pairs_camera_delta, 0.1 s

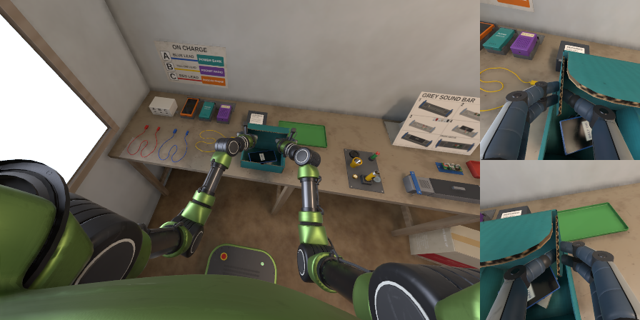R 228 -97 890, 19 -34 92, 97 23 -12, 0, tips 0 -8 142, 12 7 143, -12 7 144. L 36 -126 905, 7 -36 93, 100 6 -5, 0, tips 0 7 143, 12 -7 143, -12 -8 145. Base. Camera 874, 0 -52 -86

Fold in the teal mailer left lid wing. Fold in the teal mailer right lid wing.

R: position x=-4 y=+23 z=+5 rotation rx=+7.5 ry=+0.2 rz=-3.6 thumb thumb_x=+0 thumb_y=+16 thumb_z=-9 index index_x=+0 index_y=-16 index_z=-8 middle middle_x=+0 middle_y=-12 middle_z=-7 | L: position x=-2 y=+23 z=+5 rotation rx=+8.0 ry=+2.0 rz=+2.3 thumb thumb_x=+0 thumb_y=-16 thumb_z=-9 index index_x=+0 index_y=+16 index_z=-7 middle middle_x=+0 middle_y=+13 middle_z=-6 | base forward=+0 left=+0 turn_left=+0.0
